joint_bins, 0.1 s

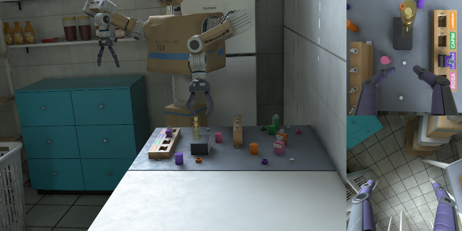R joints 131 42 -104 126 -84 32 82, 308 -269 307, 0 0 -100, 0 100 0, 126, tips 0 -74 146, 0 74 147. L joints 106 50 -123 120 -70 -20 -81, 381 374 126, 26 17 -95, 52 -86 -1, 38, tips 0 28 146, 0 -27 147. Torso joints 564. Base. Camera 1704 1317 581, -74 -61 -27, -62 78 -7

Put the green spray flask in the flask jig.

126 128 127 129 129 126 129 255 128 128 128 128 128 128 127 148 131 131 126 130 111 77 128 128 128 128 128 128 131 128 128 128
